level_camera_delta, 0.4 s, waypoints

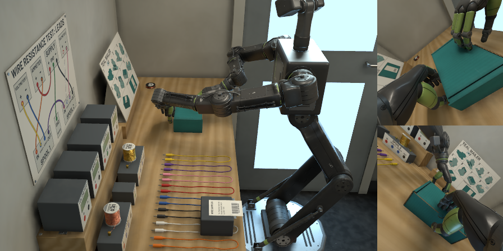R 76 974 1732, -34 94 -3, -94 -34 -11, 43, tips 15 18 125, 21 76 126, 4 76 125, -13 77 122, -27 79 109. L -84 1003 1696, 8 99 13, -10 13 -99, 34, tips 15 -22 124, 21 -72 125, 4 -72 125, -13 -72 122, -28 -74 109. Base. Camera 1051, 0 53 85, 100 0 0

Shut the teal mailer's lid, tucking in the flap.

R497496503500498498490t500505500i501494500m500495501r500495500l500494500 L496497488500499500491t500495500i500505500m500504500r500505500l500505500 B500500500
